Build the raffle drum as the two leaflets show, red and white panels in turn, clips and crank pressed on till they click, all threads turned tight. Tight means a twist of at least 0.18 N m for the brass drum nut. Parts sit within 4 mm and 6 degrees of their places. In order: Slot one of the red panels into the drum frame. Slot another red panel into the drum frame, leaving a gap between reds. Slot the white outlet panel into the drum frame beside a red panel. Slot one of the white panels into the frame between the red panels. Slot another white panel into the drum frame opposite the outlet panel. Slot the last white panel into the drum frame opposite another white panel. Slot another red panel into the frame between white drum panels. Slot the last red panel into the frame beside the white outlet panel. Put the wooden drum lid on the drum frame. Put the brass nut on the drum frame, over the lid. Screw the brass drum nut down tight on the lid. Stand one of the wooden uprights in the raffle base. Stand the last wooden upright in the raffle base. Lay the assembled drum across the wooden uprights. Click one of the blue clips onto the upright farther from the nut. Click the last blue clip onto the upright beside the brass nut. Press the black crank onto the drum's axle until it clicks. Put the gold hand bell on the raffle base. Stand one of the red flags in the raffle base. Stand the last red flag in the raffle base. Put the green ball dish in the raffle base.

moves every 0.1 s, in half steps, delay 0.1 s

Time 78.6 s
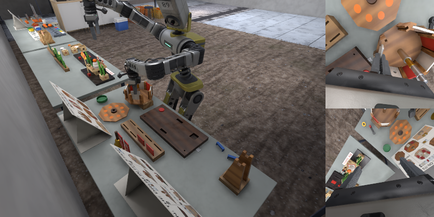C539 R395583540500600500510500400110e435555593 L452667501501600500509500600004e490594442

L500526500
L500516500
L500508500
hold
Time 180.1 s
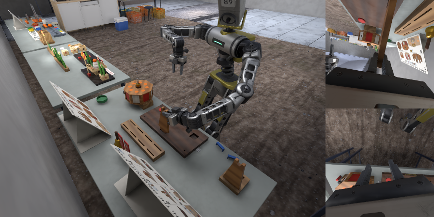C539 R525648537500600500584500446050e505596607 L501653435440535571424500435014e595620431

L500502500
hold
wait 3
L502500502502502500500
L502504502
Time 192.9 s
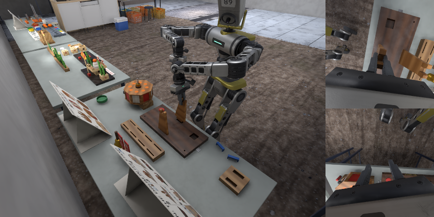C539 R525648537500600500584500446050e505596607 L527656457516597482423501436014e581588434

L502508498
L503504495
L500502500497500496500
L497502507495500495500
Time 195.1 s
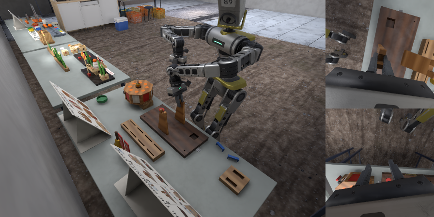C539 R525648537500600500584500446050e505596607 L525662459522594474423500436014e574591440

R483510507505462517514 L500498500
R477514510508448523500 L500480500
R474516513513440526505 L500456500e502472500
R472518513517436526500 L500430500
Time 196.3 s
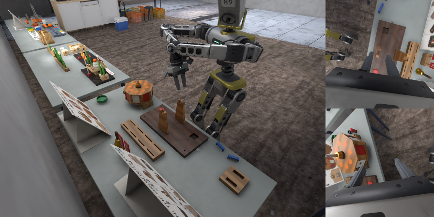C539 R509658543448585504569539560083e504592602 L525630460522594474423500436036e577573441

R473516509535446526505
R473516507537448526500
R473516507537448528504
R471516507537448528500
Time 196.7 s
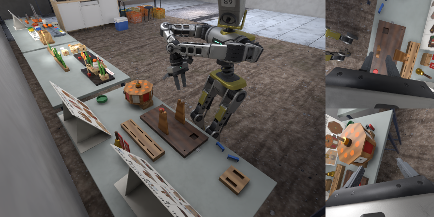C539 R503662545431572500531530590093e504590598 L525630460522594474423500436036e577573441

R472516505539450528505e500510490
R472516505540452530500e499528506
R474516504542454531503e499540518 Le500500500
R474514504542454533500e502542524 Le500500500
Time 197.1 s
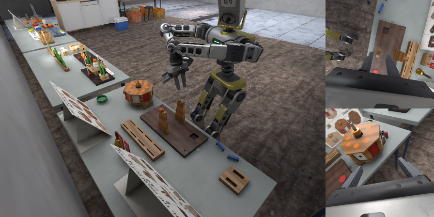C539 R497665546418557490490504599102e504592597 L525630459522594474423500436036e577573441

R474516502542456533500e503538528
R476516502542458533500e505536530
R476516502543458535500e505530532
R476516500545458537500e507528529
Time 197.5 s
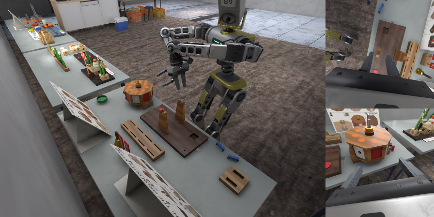C539 R491668547412541477462467587105e505600602 L525630460522594474423500436036e577573441

R476514500545460539500e510528533
R477514498544464541500e512534534
R477516498542466542500e512530532
R477516496542466543500e513530530
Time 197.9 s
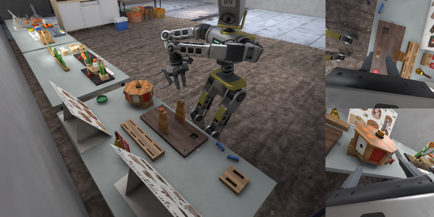C539 R486672546411524461456431557105e506607609 L525630460522594474423500436036e577573441

R479514496544468545500e515530530
R481514493543470547500e515528528
R480514489541472548500e516530522
R477512486534478543500e513526516
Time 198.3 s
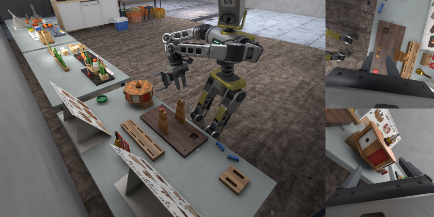C539 R481675545416509446475406522105e509613615 L525630460522594474423500436036e577573441

R477508484526484532500e512526510
R481504483516490520500e507516505
R485502486508494509500e504510501
R493502493
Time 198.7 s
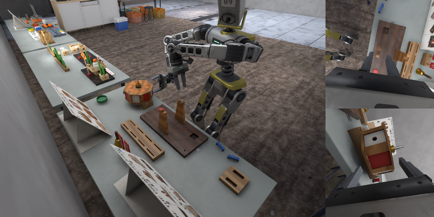C539 R476677542423500437499400501105e512618618 L525630460522594474423500436036e577573441

R496500499
hold
hold
hold
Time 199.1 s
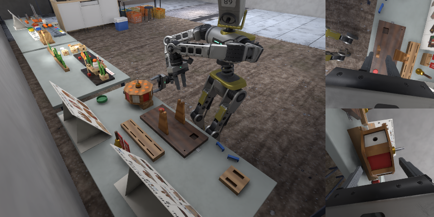C539 R475677541423500436500400500105e512618618 L525630460522594474423500436036e577573441

R488500488e502508498
R472500476500502500500e503514495
R462500470e505520491
R458500469500502500500e504520487
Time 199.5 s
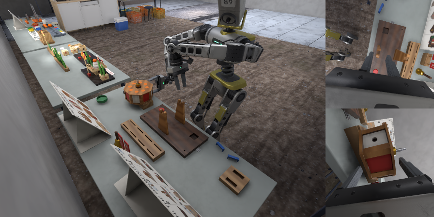C539 R471677538423500436500400500105e512620617 L525630460522594474423500436036e577573441

R462500470e498512478
R470500477500502500500
R481500485
R490500492
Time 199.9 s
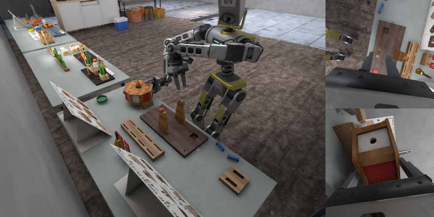C539 R464677532422500437500400500105e512623614 L525630460522594474423500436036e577573441

R497500496
hold
R500500500500500500460
R500500500500500500460
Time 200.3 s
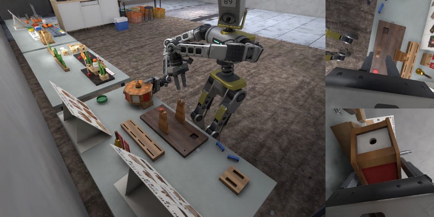C539 R463677531422500437500400500105e512623612 L525630460522594474423500436036e577573441

R500500500500500500460
R500500500500500500460
R500500500500500500460
R500500500500500500460
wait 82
R500480500
R500460500
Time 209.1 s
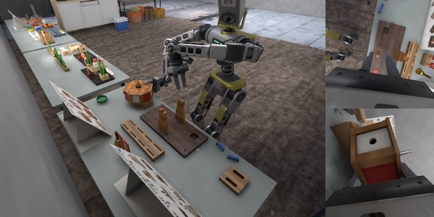C539 R463677531422500437500400500084e512623612 L525630460522594474423500436036e577573441

R502436500
R506420499
R512416488
R525418478e494466511
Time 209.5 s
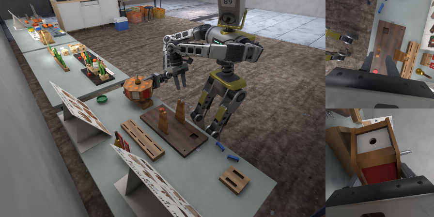C539 R464667531422502437498400499084e511616618 L525630460522594474423500436036e577573441

R541422467e492472499
R548428461e492482491
R543446466e494492489
R528464477e494494489
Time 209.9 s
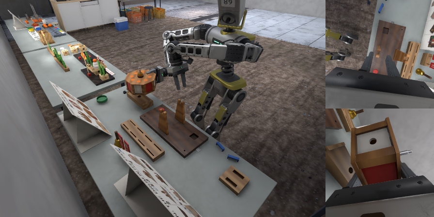C539 R472652525422502438498400499084e510610619 L525630460522594474423500436036e577573441

R512482490
hold
hold
hold
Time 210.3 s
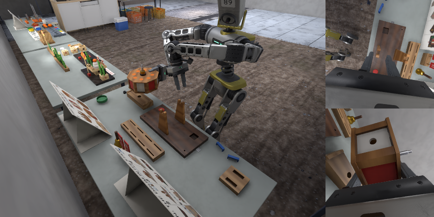C539 R475647522422502437499400499084e509609617 L525630460522594474423500436036e577573441

hold
hold
B500500501
B500500503
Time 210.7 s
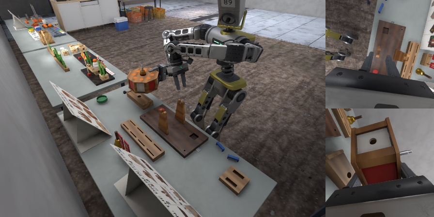C539 R475648522422502437499400499084e509609617 L525630460522594474423500436036e577573441

B500500505
B500500507
B500500509
B500500510
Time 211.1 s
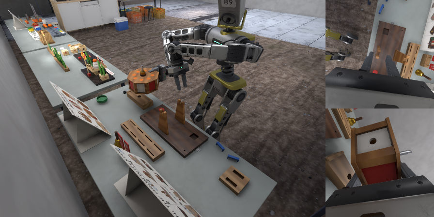C539 R476648520423502436499400499084e508609616 L526630458522594475424500435036e579573441

B500500511
B500500513
B500500514
B500500515
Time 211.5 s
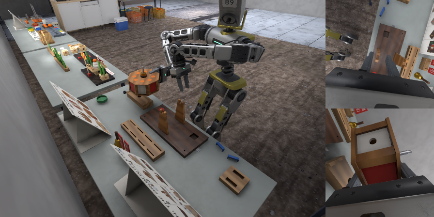C539 R477648516425502434499400499084e506609612 L529630455523594475426500432036e582573439

B500500516
B500500516
B500500517
B500500517
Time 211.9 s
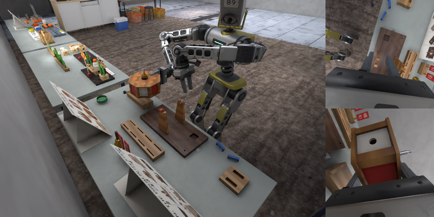C539 R478648509428502430499400499084e503609607 L534630452524594476430500429036e588573438

B500500518
B500500518
B500500517
B500500517
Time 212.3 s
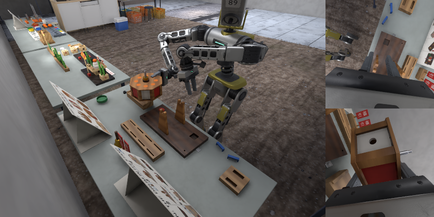C539 R481648502432502427499400499084e500609601 L539630447526594478434500425036e594573437

B500500516
B500500516
B500500515
B500500514
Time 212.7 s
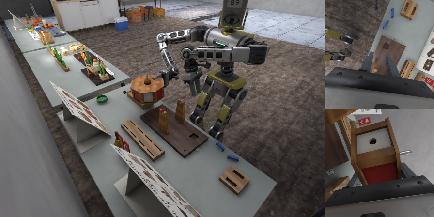C539 R483648496436502423499400499084e498609596 L544630444527594479437500422036e599573436

B500500512
B500500511
B500500510
B500500508
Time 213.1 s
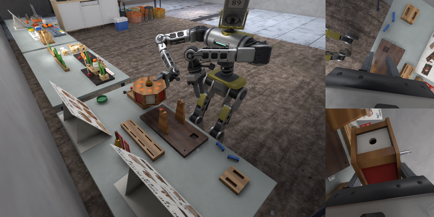C539 R485648491439502421499400499084e496609591 L549630441527594480440500420036e604573436

B500500506
B500500505
B500500504
hold
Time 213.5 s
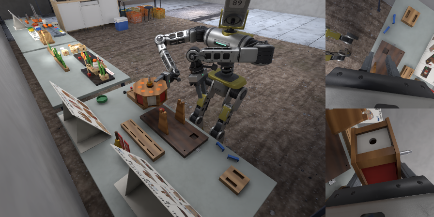C539 R487648488441502420499400499084e495609589 L551630440528594481442500419036e606573435

hold
B501500499
B503500500
B504500500
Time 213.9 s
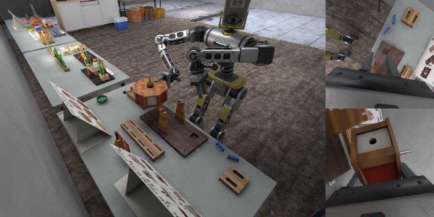C539 R487648488441502419499400499084e495609588 L551630440528594481442500418036e606573435

B505500500
B506500500
B507500500
B507500500
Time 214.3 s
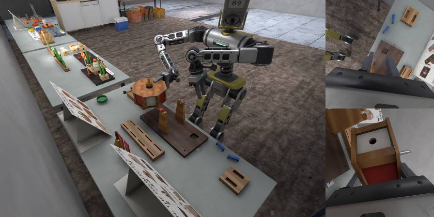C539 R485648486441502419499400499084e493609587 L549630439528594481442500418036e605573434

B508500500
B509500500
B510500500
B510500500
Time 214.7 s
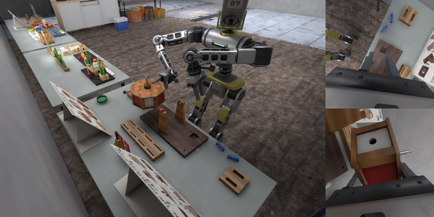C539 R483647484441502419499400499084e491609585 L547630436528594481442500418036e602573432

B510500500
B510500500
B511500500
B511500500
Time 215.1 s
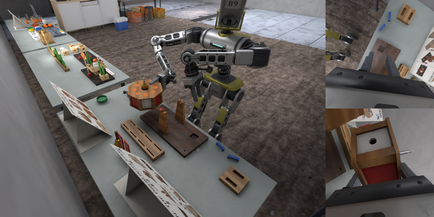C539 R479648481441502419499400499084e487609582 L543630434528594481442500418036e599573429

B511500500
B510500500
B510500500
B509500500
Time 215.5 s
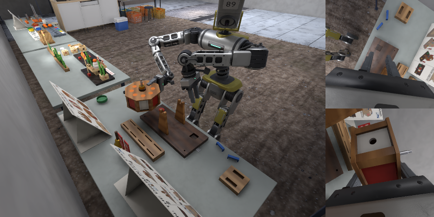C539 R476648478441502419499400499084e484609579 L540630430528594481442500418036e595573426

B509500500
B508500500
B507500500
B506500500
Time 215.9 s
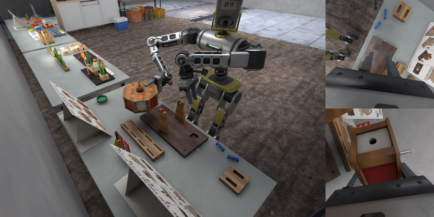C539 R473648476441502419499400499084e481609576 L537630428528594481442500418036e592573424

B506500500
B505500500
B504500500
hold
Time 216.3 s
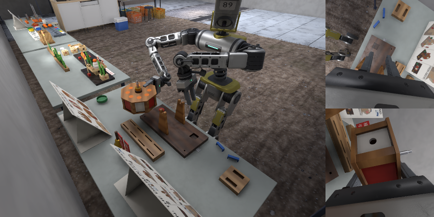C539 R471648474441502419499400499084e479609575 L535630426528594481442500418036e590573422

hold
B501500500
hold
B503500500
